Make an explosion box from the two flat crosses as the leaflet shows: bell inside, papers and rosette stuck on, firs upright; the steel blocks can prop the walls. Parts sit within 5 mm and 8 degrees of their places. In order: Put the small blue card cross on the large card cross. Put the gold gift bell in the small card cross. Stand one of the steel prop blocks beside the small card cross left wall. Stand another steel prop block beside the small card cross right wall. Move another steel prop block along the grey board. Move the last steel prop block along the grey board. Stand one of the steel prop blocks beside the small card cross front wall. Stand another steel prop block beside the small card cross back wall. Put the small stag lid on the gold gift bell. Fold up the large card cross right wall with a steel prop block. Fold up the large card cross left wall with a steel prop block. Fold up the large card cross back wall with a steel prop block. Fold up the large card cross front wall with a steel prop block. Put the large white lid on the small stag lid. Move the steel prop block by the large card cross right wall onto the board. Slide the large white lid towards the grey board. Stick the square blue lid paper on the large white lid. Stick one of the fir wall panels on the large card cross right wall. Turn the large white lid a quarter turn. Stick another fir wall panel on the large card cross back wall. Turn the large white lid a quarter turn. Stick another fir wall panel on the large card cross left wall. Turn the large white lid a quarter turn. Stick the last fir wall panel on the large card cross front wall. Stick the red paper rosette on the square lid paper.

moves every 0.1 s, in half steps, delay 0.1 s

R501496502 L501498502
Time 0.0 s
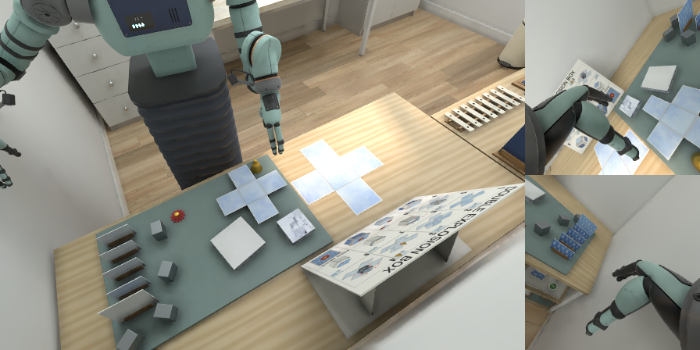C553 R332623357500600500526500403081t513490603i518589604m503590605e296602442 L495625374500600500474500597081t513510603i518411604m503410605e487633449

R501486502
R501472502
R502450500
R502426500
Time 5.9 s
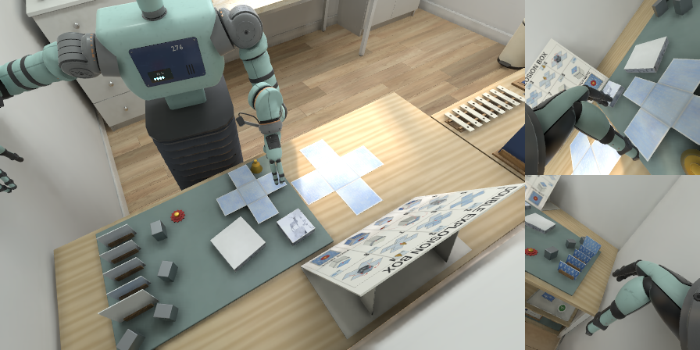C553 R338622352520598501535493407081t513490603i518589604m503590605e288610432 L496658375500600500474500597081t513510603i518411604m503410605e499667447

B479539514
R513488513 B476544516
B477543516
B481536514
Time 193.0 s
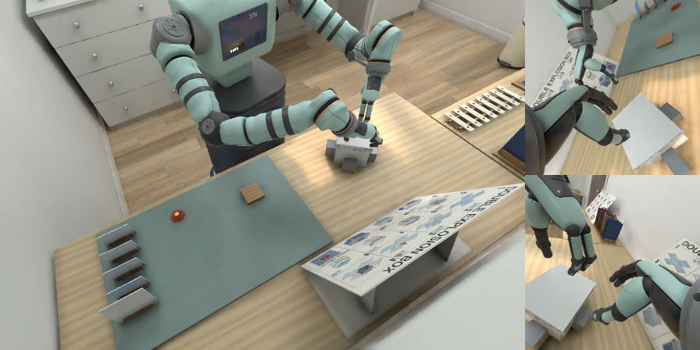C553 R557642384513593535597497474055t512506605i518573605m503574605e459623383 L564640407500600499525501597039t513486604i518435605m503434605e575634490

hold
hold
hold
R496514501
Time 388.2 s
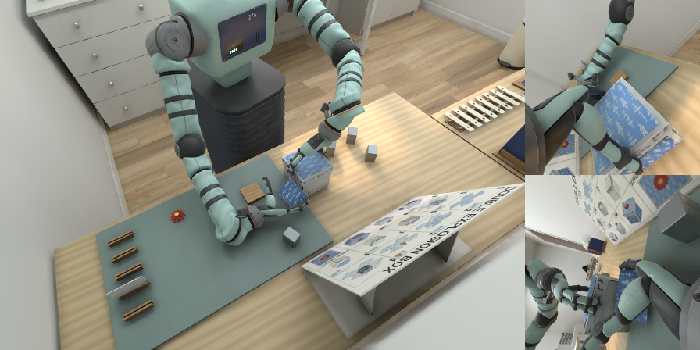C553 R506663361542467584587541473081t513471591i518607592m503608592e432651394 L521661379499600500588500548081t513523596i518399597m503399598e558621459

R509490514494504509500 L527498518
R510488517493504511500 L537498525
R510490519493504511500 L545498529
R512492517494504509500 L547498529
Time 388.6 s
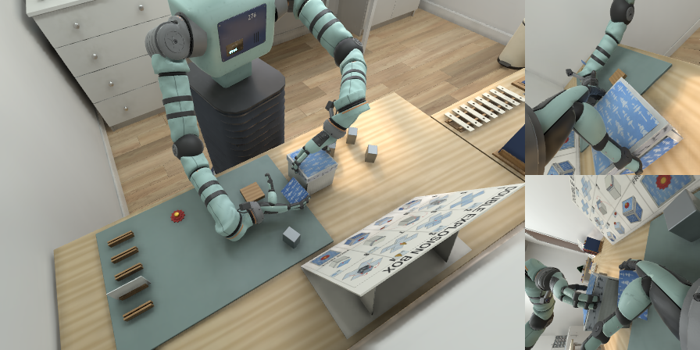C553 R507662363546472584584545469081t513471591i518607592m503608593e429653396 L526661382499600500588500548081t513522596i518399597m503399598e561622463

R513494515494504509500 L545498527
R514498518493504511500 L536498523
R518502519491504512500 L527498518
R522502520491504512500 L514498511
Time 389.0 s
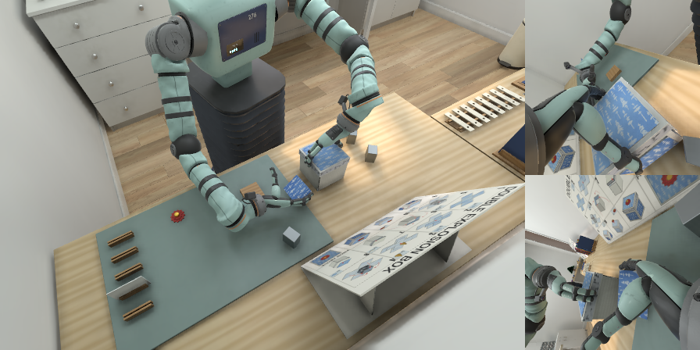C553 R511662366550480584579550465081t513471591i518607592m503608593e426655398 L536661387499600500588501548081t513522596i518398597m503399598e567623468

R524502522493506511500m500500499 L505498505
R524504522493506511500
R524504522493504513500
R524504522493504513500m500501500
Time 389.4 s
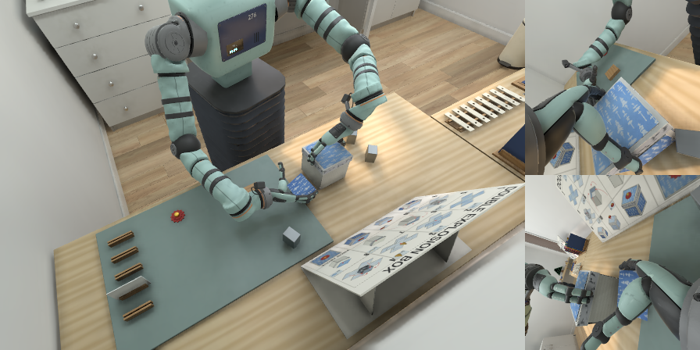C553 R516664370555490583573554459081t513471591i518607592m503608593e426657400 L537661388499600500588500548081t512522596i518398597m503399598e568623469

R524504522493504511500
R518504519496504509500e510506509
R510506511497502505500
R505508505
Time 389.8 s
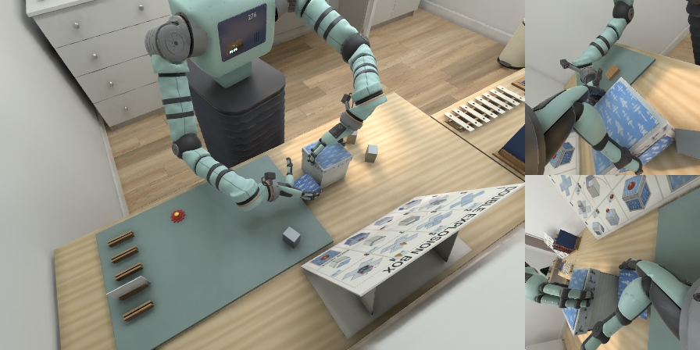C553 R521665374558498582567559454081t513471591i518607592m503609593e426658402 L537661388499600500588500548081t512522596i518398597m503399598e568623469

R501510504500500502500
R497512503
R498512501m500499500
hold
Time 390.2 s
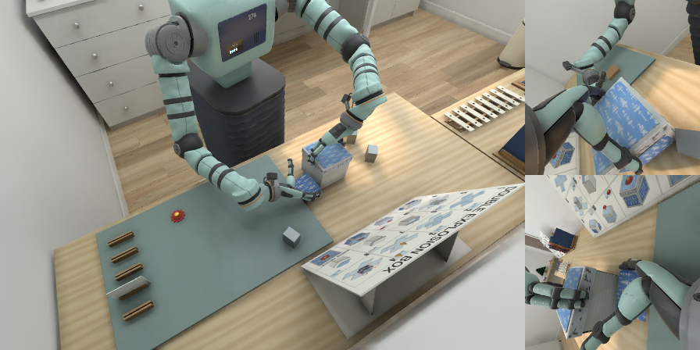C553 R521668375558499582566559454081t513471591i518607592m503609593e427659403 L537661388499600500588500548081t512522596i518398597m503399598e568623469

hold
Li499503501m501502500
hold
hold
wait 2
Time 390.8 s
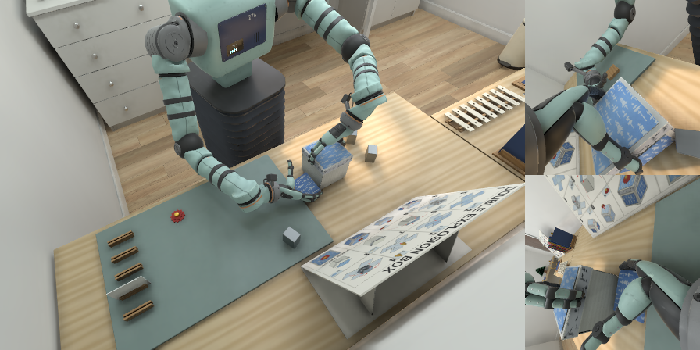C553 R521669374558499582566559454081t513471591i518607592m503608593e427659403 L537661388499600500588500548081t512522596i517398596m503399598e568623469

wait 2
R498496501 L498498501
R494496499 L496498501
R494498499 L494498499
R494496501 L494498499
R494492501m500501501 L494498499
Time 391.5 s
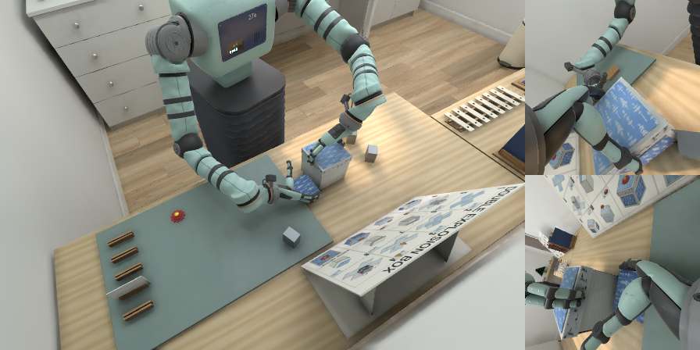C553 R520669374558499582566559454081t513471591i518607592m503608593e427659403 L537661388499600500588500548081t513522596i517399596m504400598e567623469

R496490499 L494498501
R496488499m500501500 L494498501i500503502m499501501
R496486499 L494498499
R494486499 L492498498
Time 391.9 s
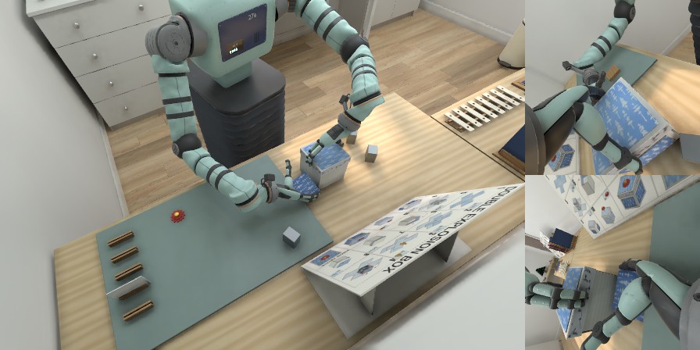C553 R519668374558499582566559454081t513471591i518607592m504609594e426658402 L536661387500600500588500548081t513522596i517399597m503400598e567623468

R494484499 L492498498
R494486499 L490498498
R492486498m500500499 L488498497
R492486498 L488498497
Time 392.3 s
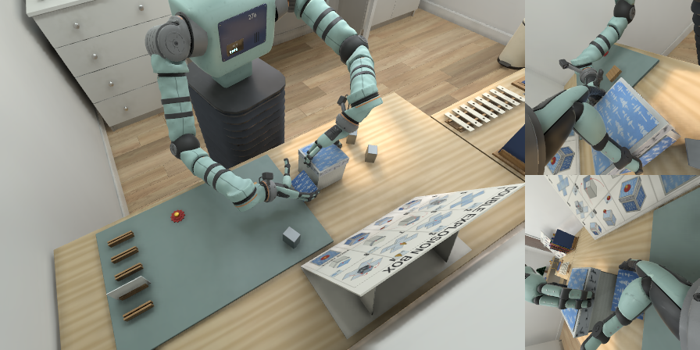C553 R518665373558499582566559454081t513471591i518608592m504609593e425658401 L534661386499600500588500548081t513522596i517399597m503400598e566622467

R492488498 L490498498
R490488498 L491498496
R490488498 L491498496
R490490498m500499500 L488498497
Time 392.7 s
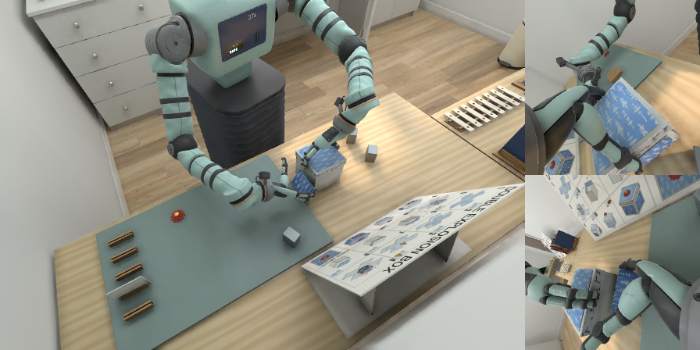C553 R516663372558499581566559454081t513471591i518608592m504609592e423657400 L532661385499600500588500548081t513522596i517399597m503400598e564622466

R493492496 L486498497
R493492496 L487498495
R492492498 L489498495
R492492500m500500501 L491498496
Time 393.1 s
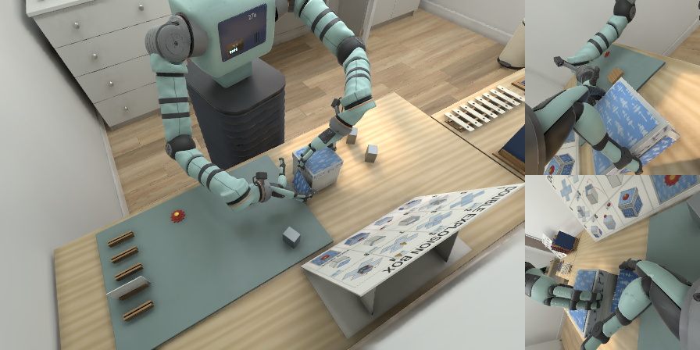C553 R514662371558499581566559454081t513471591i518608592m504608592e422656400 L529661384499600500588500548081t513522596i517399597m503400598e563622464

R494494499 L490498498
Rm500501501 L490498498
R500496502 L492498498
hold
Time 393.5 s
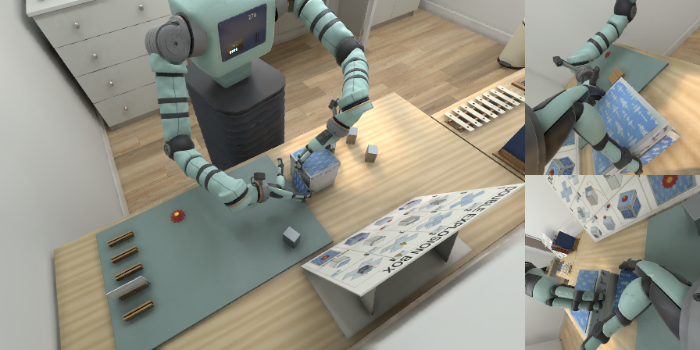C553 R514661370558499582566559454081t513471591i518608592m504608593e421656399 L527661382499600500588500548081t513522596i517399597m503400598e561622463

hold
hold
Rm500500499
hold
Rm499499499
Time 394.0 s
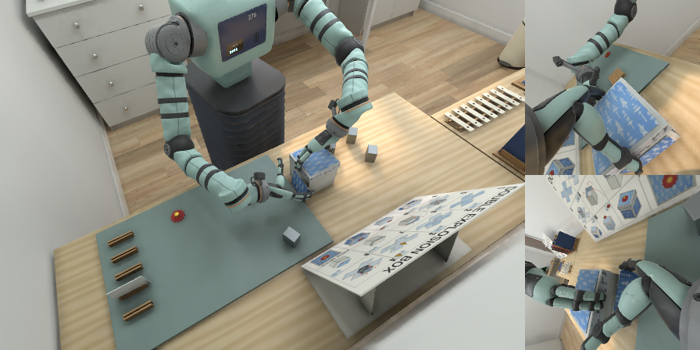C553 R513661370558499582566559454081t513471591i518608592m504609593e421656399 L527661382499600500588500548081t513522596i517399597m503400598e561622463

hold
hold
hold
hold
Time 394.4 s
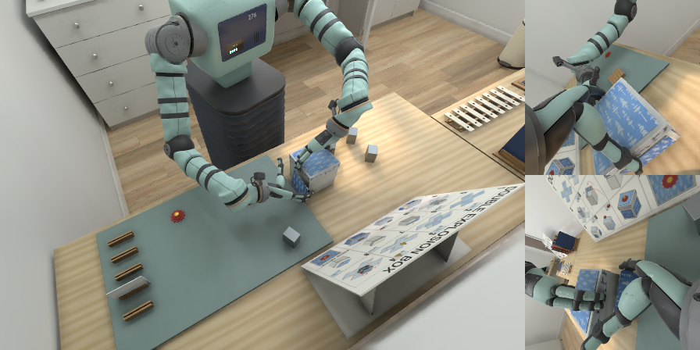C553 R513661370558499582566559454081t513471591i518608592m503608593e421656399 L527661382499600500588500548081t513522596i517399597m503400598e561622463

Rm501501500
R499498504496502499500
R499500506492502498500
R501500506489504495500
R500502508486504497500
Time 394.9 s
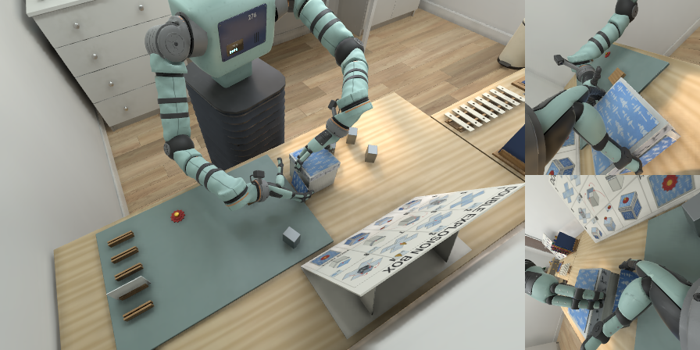C553 R513662371559502581566557451081t513471591i518608592m504609592e420657400 L527661382499600500588500548081t513522596i517399597m503400598e561622463

R500504510484504496500m500500501 Li501502501m501501500
R500504508482506496500
R500506508482506496500
R500504508482504496500
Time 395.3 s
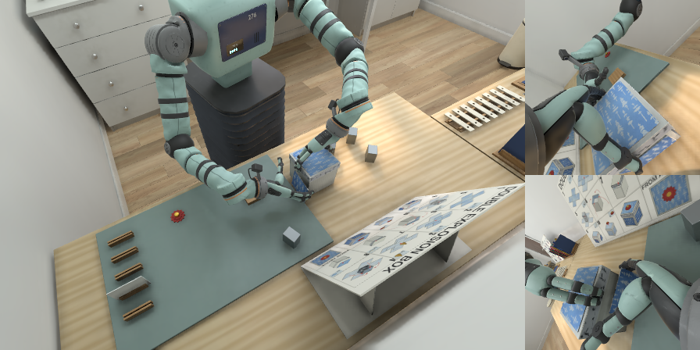C553 R514664372562510577565548441081t513471591i518608592m504609593e419659404 L527661382499600500588500548081t513522596i518398597m503400598e561622463

R500504508482504496500e505514524
R500506508483506494500m500499500
R502506509485506494500
R500504508486504497500
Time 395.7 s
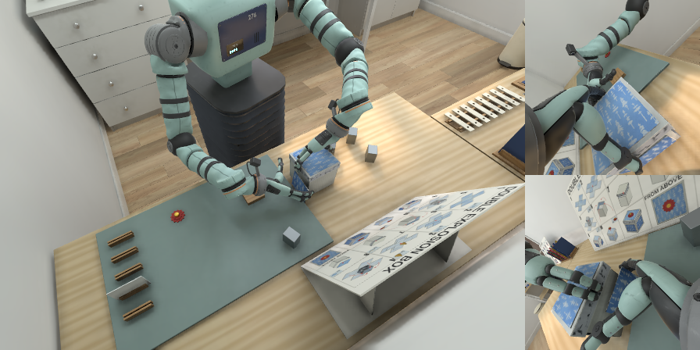C553 R514666373566518573564537433081t513471591i518608592m504608593e419662409 L527661382499600500588500548081t513522596i518398597m503400598e561622463

R501500506488502497500m500500499
hold
R500498502i499500500m500501499
hold
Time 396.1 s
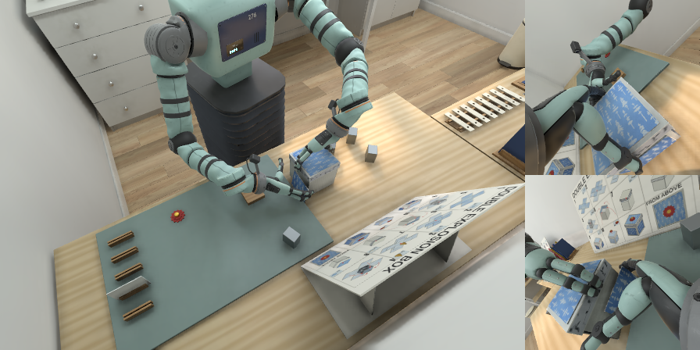C553 R514667374567521571564532430081t513471591i518608592m504607593e419664412 L527661382499600500588500548081t513522596i518398597m504400598e561622463

hold
hold
R501502504492502498500
R501504506486504497500
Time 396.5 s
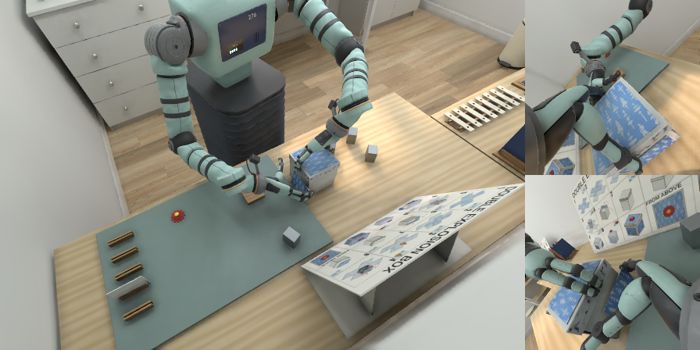C553 R514667374567522571564532430081t513471591i517608592m504608593e419664412 L527661382499600500588500548081t513522596i518398597m504400598e561622463

R501506506482506496500
R503508507481506495500
R502508509481506495500
R503508507479506495500
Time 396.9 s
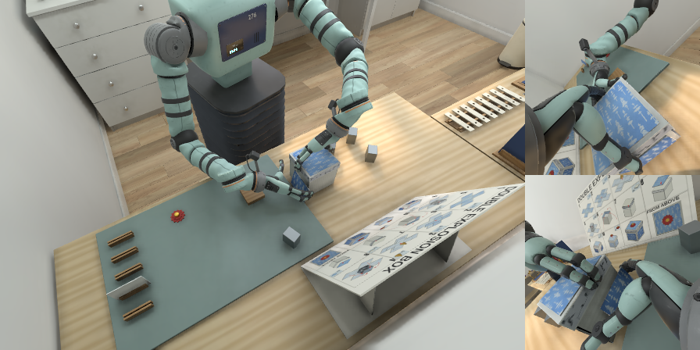C553 R515669374571529564561520424081t513471591i517608592m504608593e419666417 L527661382499600500588500548081t513522596i518398597m504400598e561622463

R503510507479506495500
R501508504479506495500
R501506504482506496500
R501506502484506496500e499504512
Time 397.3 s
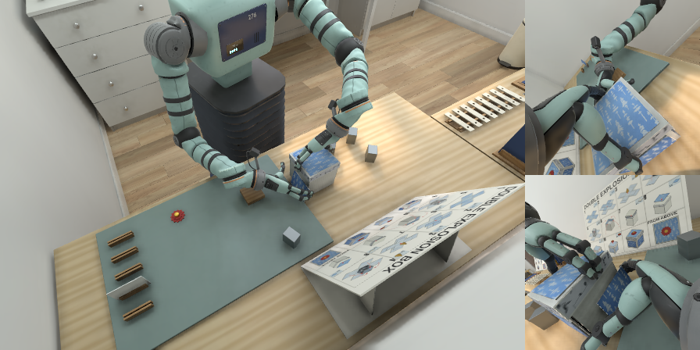C553 R515672375575536556558505419081t513471591i517608592m504608593e420668423 L527661382499600500588500548081t513522596i518398597m504399598e561622463

R504502499
R505498495e497494485
R506498493e498494481
R504496493
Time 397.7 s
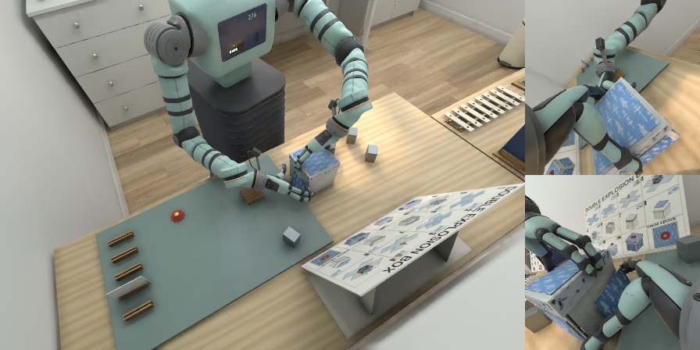C553 R516673374576538552557500418081t513471591i517608592m504608593e419668423 L527661382499600500588500548081t513522596i518398597m504399598e561622463

R503496497
Lt501500500i499502501
hold
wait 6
R492496498 L501498502
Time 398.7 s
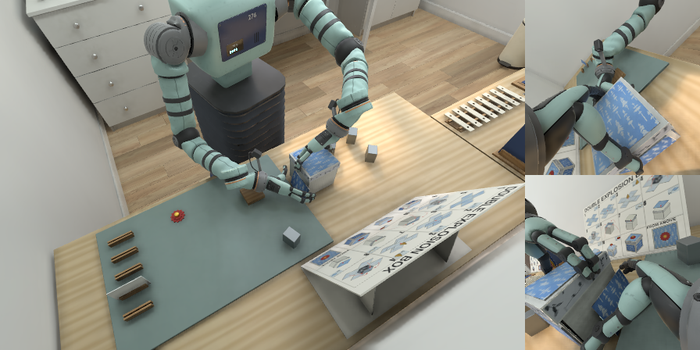C553 R517673373576537552557500418081t513471591i517608592m504608593e419668422 L527661382499600500588500548081t513523596i517398596m504399598e561622463

R487494495498500500500t500503502i500497502m500498502 L504498501
R487494495495504503500t500505504i500495504m500492506 L506498499
R491496494490508508500m500495504 L507498497
R497494497487510511500i501495504m500495504 L509498498
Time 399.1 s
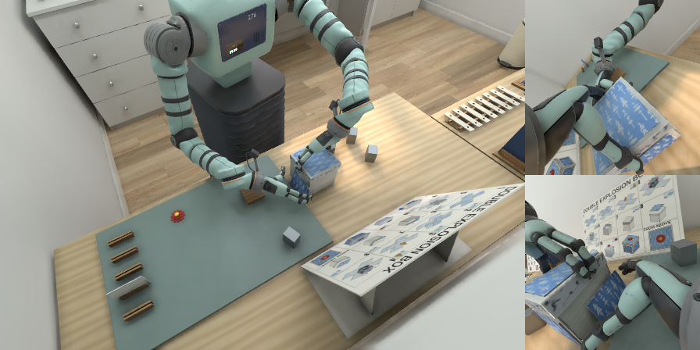C553 R514673371577540550555499416081t513474594i517605594m504604596e418668422 L528661382499600500588500548081t514523596i517398596m504399598e561622462

R500496500487510513500i501495504m500496503 L508496500t498500500i500502501
R502496500486510515500t500501501i500495503 L506498499
R502496500486512515500t500502501i500497502 L507498497
R500496500487512513500t500503502 L507496497t499498501i501503502m500502501
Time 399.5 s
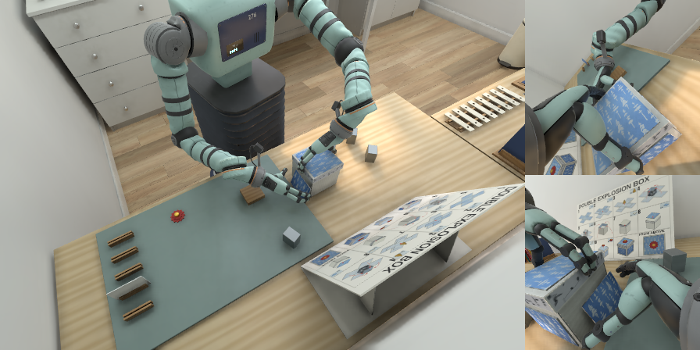C553 R514673370575553539548496413081t513476596i518599598m504599600e418668423 L529661381499600500588500548081t513523596i517398596m504399598e561621462

R500496500489510512500i500499500e505502505 L506498499
Ri500498501m500499501 L506498499
Rt500502501i499500500m500500501 L506498499
Rt500502501i500499501m500499500 L504498499
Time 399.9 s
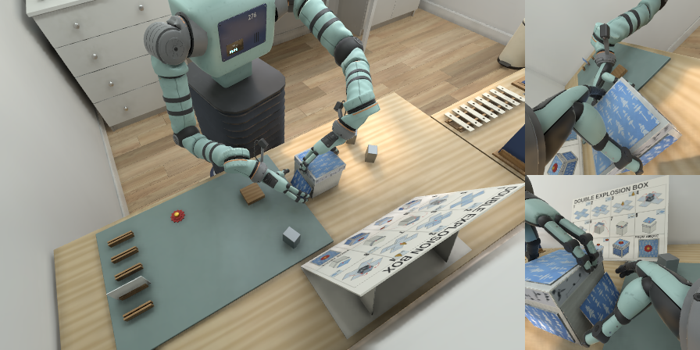C553 R514673370574560531543493410081t513479598i518597599m504598600e419669425 L531660380499600500588500548081t513523596i518398597m504400598e560620461

Rt500501501i500501500m500500499 L504498499
L504498501
Rm500501500
hold
hold
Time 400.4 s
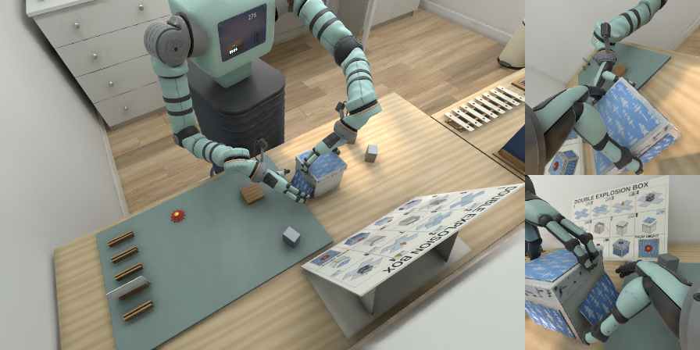C553 R514673370574560531544493410081t513481599i518598599m504599600e419669425 L532661379499600500588500548081t513522596i518398597m504400598e560620461

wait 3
R500498502 L500498502
Lt500499501i499503501
hold
hold
L505498505
R501498502500500502500 L509498506
R505500503498502501500e503498497 L508498508
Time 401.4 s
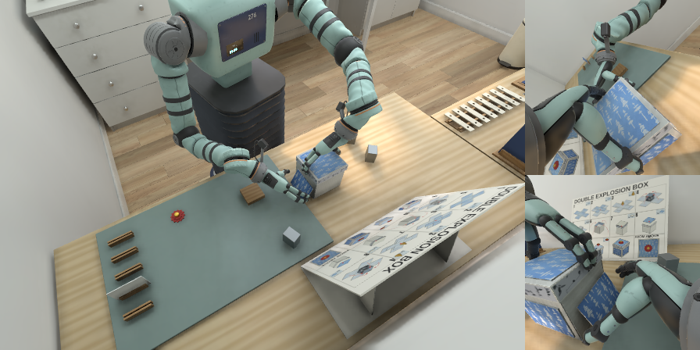C553 R514673370574560531544494410081t513481599i518598599m504599600e419669425 L532661380500600500588500548081t513523596i518399596m504400598e560620461

R509500506498506501500e502500499 L506498508
R508500508500508502500e504500501 L505498505
R507500506500506502500e504500499
R505498503e505498497
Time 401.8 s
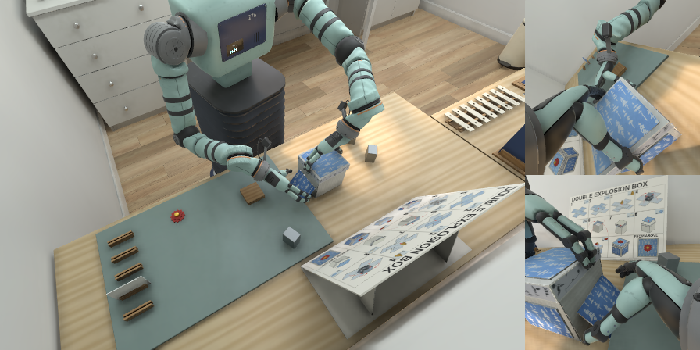C553 R516674370574561528540493409081t513481599i518598599m504599600e419669425 L534661380499600500588500548081t513523596i518399596m504400598e561620462

Re503500497
hold
R500498502
hold
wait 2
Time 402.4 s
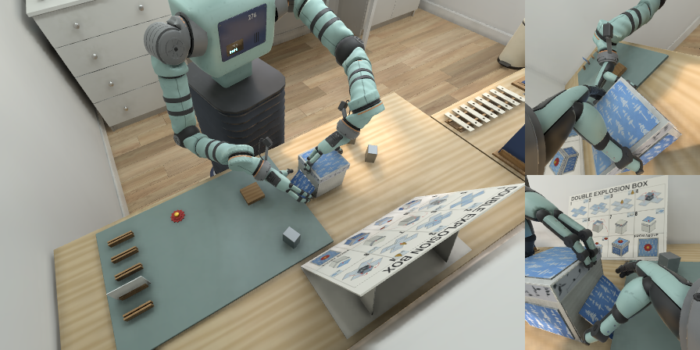C553 R516674370574562527539493408081t513481599i518598599m504599600e419669425 L534661380500600500588500548081t513523596i518399596m504400598e561620461

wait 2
R503500505495498511500
R506502508491494522500
R510502509488492526500
R510504509488494526500
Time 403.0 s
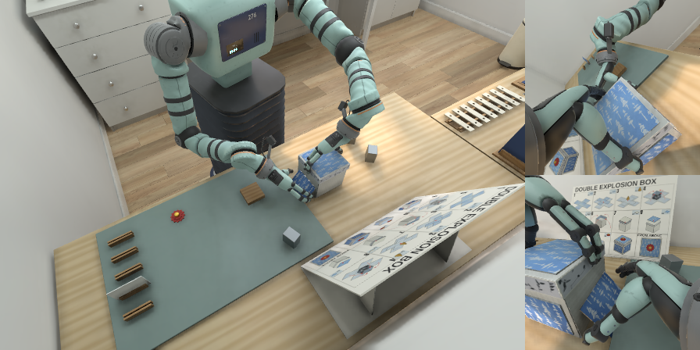C553 R517675371566570526543494410081t513481599i518598599m504599600e420669424 L534661380500600500588500548081t513523596i518399596m504400598e561620462

R509506506492496517500
R509508506
R505504505
hold
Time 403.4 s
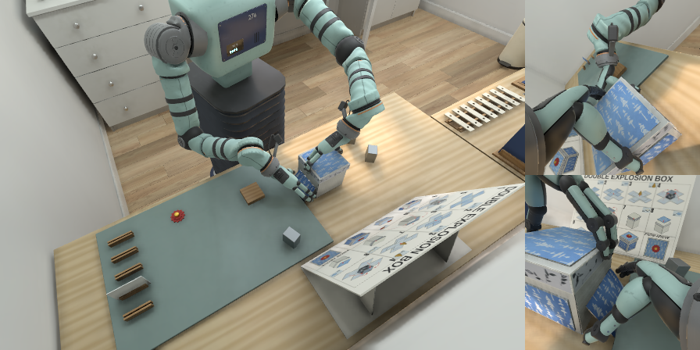C553 R519678372558578525546494411081t513481599i518598599m504599600e423668422 L534661380500600500588500548081t513523596i518399596m504400598e561620461

hold
Rt500503502i500495503m500497502
Rt500509504i500490505m500491505
Rt500512505i500486506m500487505
Rt500512504i500491504m500487503
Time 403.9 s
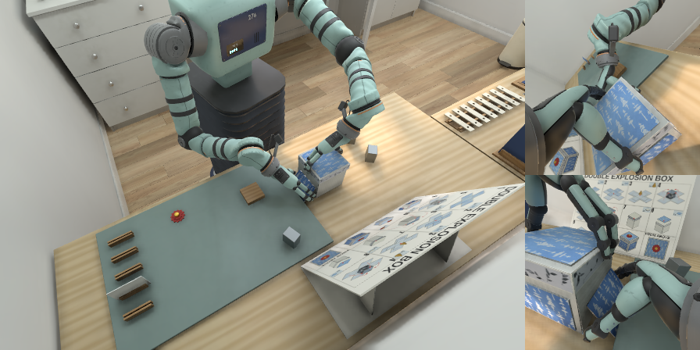C553 R519678372558578525546494411081t513485601i518592603m504594603e424668422 L534661380500600500588500548081t513523596i518399596m504400598e561620462

Rt500505502i500497501m500495501
Rt500498499i500503499m500496500
Rt500502500i500498500m500499500
Rt500504501
